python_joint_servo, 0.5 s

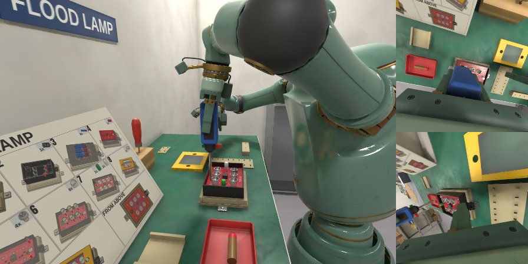R joints 80 41 -64 124 -115 79 -126, 445 -24 883, 0 67 -74, -1 -74 -67, 0. L joints 138 48 -95 127 144 -110 114, 438 176 997, 17 -1 -99, 0 -100 1, 42. Torso joints 181. Base. Camera 365 729 1137, 17 -95 -27, -99 -17 -3
right.servo_j([1.395, 0.709, -1.111, 2.161, -2.005, 1.377, -2.195])
right.gripper.move(0.000)
left.servo_j([2.405, 0.834, -1.654, 2.208, 2.510, -1.916, 1.984])
left.gripper.move(0.042)
torso.move(0.181)
base.move(0.000, 0.000, 0.000)

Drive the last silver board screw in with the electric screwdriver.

right.servo_j([1.393, 0.710, -1.111, 2.160, -2.004, 1.375, -2.196])
left.servo_j([2.378, 0.838, -1.655, 2.230, 2.465, -1.895, 1.982])
left.gripper.move(0.032)
